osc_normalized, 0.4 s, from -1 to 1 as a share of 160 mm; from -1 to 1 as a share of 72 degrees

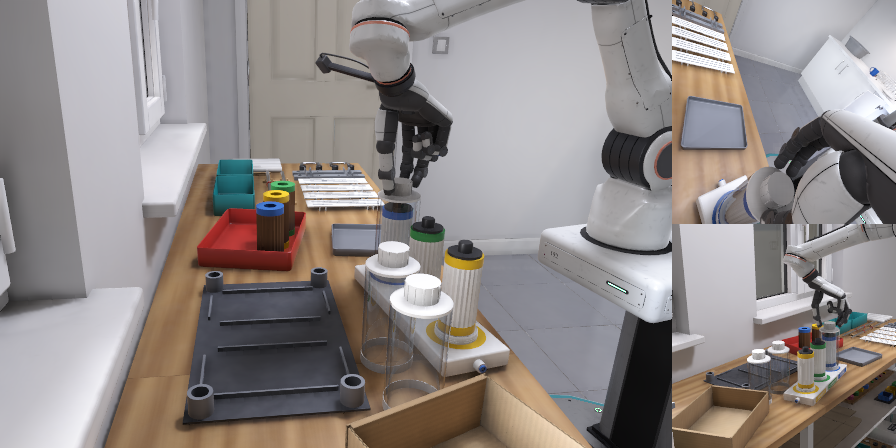R 526 -114 225, 0 0 -100, -84 -55 0, 57, tips 21 27 176, 34 105 178, 9 105 178, -14 57 89, -31 56 81. Base. Camera 1004 760 484, -35 -87 -33, -93 37 3

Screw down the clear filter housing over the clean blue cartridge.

[0.000, -0.006, -0.003, 0.003, -0.001, 0.626, 0.18, 0.000, 0.000, 0.000, 0.000, 0.000, 0.000, 0.000, 0.000, 0.000, 0.001, -0.001, 0.016, -0.001, 0.000, 0.012, 0.000, 0.000, 0.000]
